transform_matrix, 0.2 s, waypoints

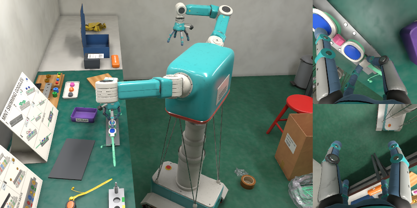R 346 -420 255, -1 0 -100, 69 72 -1, 126, tips 0 -73 123, 72 0 123, 0 72 123, -72 0 123. L 379 315 33, -1 4 -100, 79 61 2, 15, tips 0 14 123, 94 0 110, 0 -15 122, -94 0 111. Base. Camera -464 1404 1043, 39 -74 -55, -87 -49 4
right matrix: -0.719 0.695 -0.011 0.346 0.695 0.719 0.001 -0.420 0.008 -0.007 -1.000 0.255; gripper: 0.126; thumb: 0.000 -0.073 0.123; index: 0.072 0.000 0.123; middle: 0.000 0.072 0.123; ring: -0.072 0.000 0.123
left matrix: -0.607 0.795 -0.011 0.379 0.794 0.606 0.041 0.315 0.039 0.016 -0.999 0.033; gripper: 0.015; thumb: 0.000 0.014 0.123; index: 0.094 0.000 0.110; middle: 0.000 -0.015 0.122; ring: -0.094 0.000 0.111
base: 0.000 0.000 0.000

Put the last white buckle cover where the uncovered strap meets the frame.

right matrix: -0.719 0.695 -0.011 0.346 0.695 0.719 0.001 -0.420 0.009 -0.007 -1.000 0.255
left matrix: -0.607 0.795 -0.011 0.379 0.794 0.607 0.041 0.315 0.039 0.016 -0.999 0.033; gripper: 0.016; thumb: 0.000 0.016 0.123; index: 0.095 0.000 0.110; middle: 0.000 -0.016 0.122; ring: -0.095 0.000 0.111
